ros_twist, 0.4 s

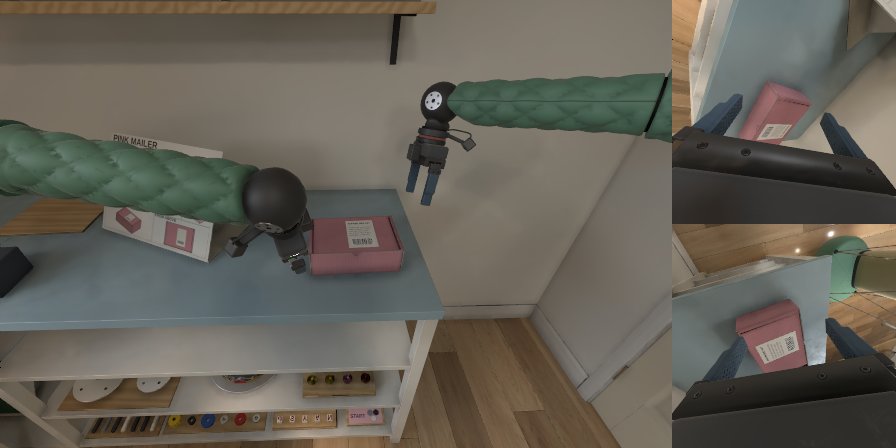R 782 -226 197, -26 16 -95, -97 -3 25, 110. L 622 72 181, 58 2 -82, 77 33 55, 110. Base. Head -2 35. Camera 150 -4 561, 81 -3 -58, -3 -100 0

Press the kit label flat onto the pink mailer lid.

right_twist: {linear: {x: 0.005, y: 0.000, z: -0.001}, angular: {x: 0.01, y: 0.00, z: 0.00}}
right_gripper: {position: 0.110}
left_twist: {linear: {x: 0.003, y: 0.000, z: -0.002}, angular: {x: 0.00, y: 0.00, z: 0.00}}
left_gripper: {position: 0.110}
cmd_vel: {linear: {x: 0.000, y: 0.000}, angular: {z: 0.000}}
head: {pan: 0.00, tilt: 0.00}
